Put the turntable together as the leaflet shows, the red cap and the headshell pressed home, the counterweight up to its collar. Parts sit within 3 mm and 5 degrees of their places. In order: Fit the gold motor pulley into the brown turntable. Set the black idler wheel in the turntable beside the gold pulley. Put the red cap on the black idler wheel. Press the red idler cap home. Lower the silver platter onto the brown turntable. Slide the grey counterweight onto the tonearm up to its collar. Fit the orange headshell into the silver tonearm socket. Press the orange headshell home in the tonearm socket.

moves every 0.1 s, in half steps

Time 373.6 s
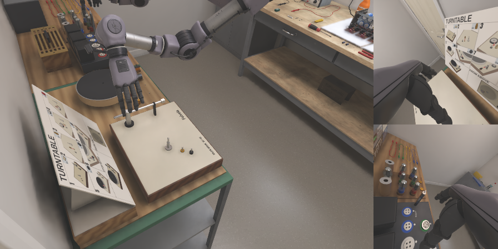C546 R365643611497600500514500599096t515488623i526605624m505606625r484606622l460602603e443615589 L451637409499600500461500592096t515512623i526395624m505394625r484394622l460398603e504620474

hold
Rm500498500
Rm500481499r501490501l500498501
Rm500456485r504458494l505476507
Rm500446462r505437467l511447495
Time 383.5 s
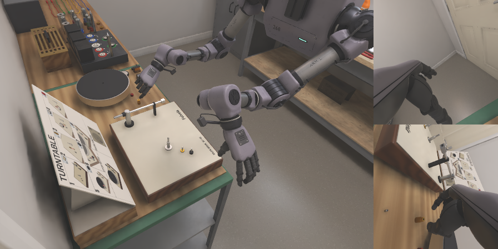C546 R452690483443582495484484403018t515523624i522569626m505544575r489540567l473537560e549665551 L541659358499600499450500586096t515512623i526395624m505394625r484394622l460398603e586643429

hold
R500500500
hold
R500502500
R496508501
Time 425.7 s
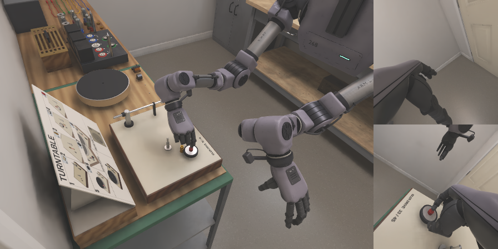C546 R507679399511599489543485411015t515525624i522567626m505543575r489540566l473538559e556647465 L568659328499600499449500586096t515512623i526395624m505394625r484394622l460398603e613643399

R496516501
R497518503
R498522507
R499528509
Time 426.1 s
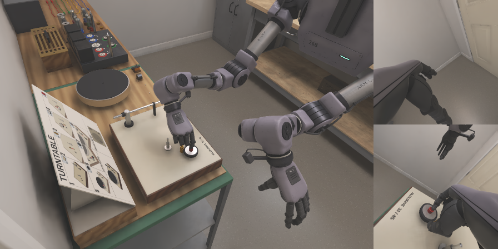C546 R507681399511599488544484411016t515525624i522568625m505543575r489540566l473538559e556647466 L568659328499600499449500586096t515512623i526395624m505394625r484394622l460398603e613643399

R499534511
R499540511
R502544512
R505550513i500495501
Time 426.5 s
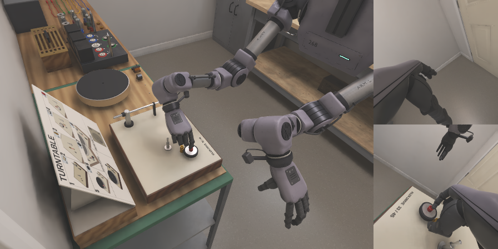C546 R505681399512598485544482412017t515525624i523572625m505543575r489540566l473538559e555647467 L568659328499600499449500586096t515512623i526395624m505394625r484394622l460398603e613643399

R505552513i499493501
R505554513
R506552511i499490500
R509546508i499489500
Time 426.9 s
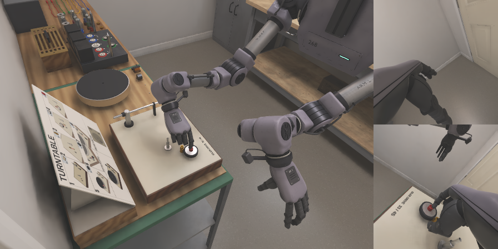C546 R505681400513598484544480413019t515525624i523574626m505543575r489540566l473538559e554646468 L568659328499600499449500586096t515512623i526395624m505394625r484394622l460398603e613643399

R510538505i499487499
R511528502i499487499
R511518501i499487498
R511508501i499488498
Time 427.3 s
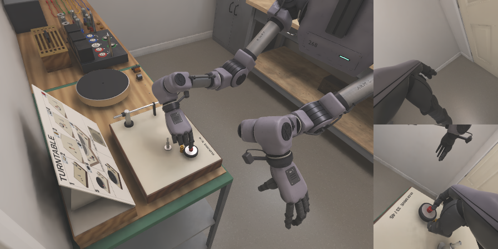C546 R506681399512598486544482412016t515525624i522568626m505543575r489540566l473538559e555647467 L568659328499600499449500586096t515512623i526395624m505394625r484394622l460398603e613643399

R510498499
R506490500
R502486499i500497499
R500488500i501506501
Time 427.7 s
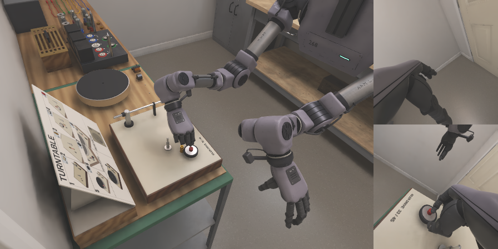C546 R507679399511599488543485411011t515525624i521559624m505543575r489540566l473538559e556647465 L568659328499600499449500586096t515512623i526395624m505394625r484394622l460398603e613643399

R500496500i501508501
Ri501507501
hold
L500500500
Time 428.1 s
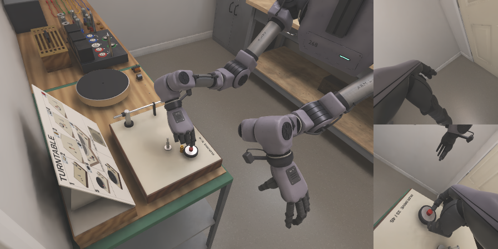C546 R507678399511599489543485411015t515525624i522567626m505543575r489540566l473538559e556647465 L568659328499600499449500586096t515512623i526395624m505394625r484394622l460398603e613643399

R500494500e500492500 L500494500e500494500
R500482500e500480500 L500482500e500482500
R500468500e500468500 L500468500e500468500
R500458500e500460500 L500458500e500460500
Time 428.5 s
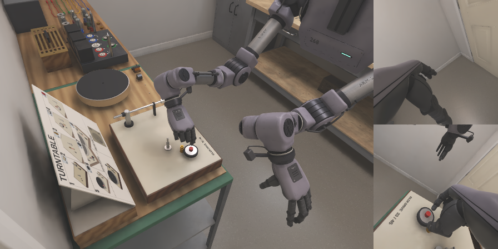C546 R507674399511599489543485411015t515525624i522567626m505543575r489540566l473538559e556643465 L568655328499600499449500586096t515512623i526395624m505394625r484394622l460398603e613639399

R500450500e499456498 L500450500e497454499
R500448500e497454499 L500450500e497454499
R500456500e500456500 L500456500e500456500
R500458500e500456500 L500458500e500456500
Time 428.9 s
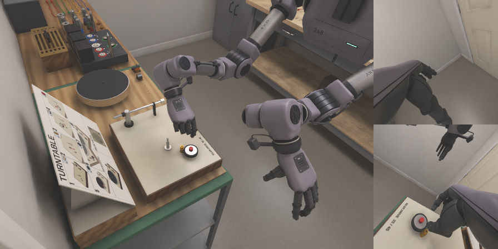C546 R507663398511599489543485411015t515525624i522567626m505543575r489540566l473538559e556633465 L568645328499600499449500586096t515512623i526395624m505394625r484394622l460398603e612629399

R500458500e500456500 L500458500e500456500
R500458500e500458500 L500458500e500458500
R500458500e500458500 L500458500e500458500
R500460500e500458500 L500460500e500458500
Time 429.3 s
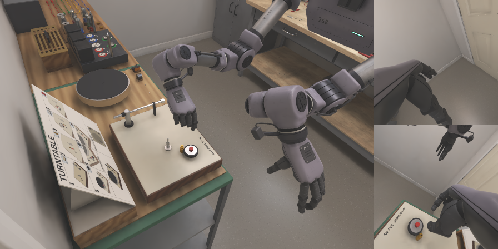C546 R507654399511599489543485411015t515525624i522567626m505543575r489540566l473538559e556624465 L568635328499600499449500586096t515512623i526395624m505394625r484394622l460398603e612620398

R500458500e500458500 L500460500e500458500
R500460500e500458500 L500460500e500460500
R500460500e500458500 L500458500e500458500
R500462500e500458500 L500462500e501460502
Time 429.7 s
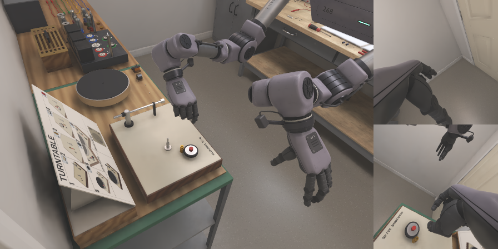C546 R507645398511599489543485411015t515525624i522567626m505543575r489540566l473538559e556615465 L568626328499600499449500586096t515512623i526395624m505394625r484394622l460398603e612611398

R500470500e503460501 L500472500e503462503
R501484502e503474501 L500484500e503476501
hold
hold
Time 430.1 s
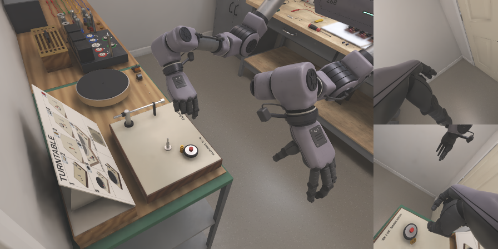C546 R507641399511599489543485411015t515525624i522567626m505543575r489540566l473538559e556609465 L568622328499600500449500586096t515512623i526395624m505394625r484394622l460398603e613605399

hold
L500498500
hold
R500500500502502499500 L501502502503500501500t500497501i500503501m500503500r500504500l501502501
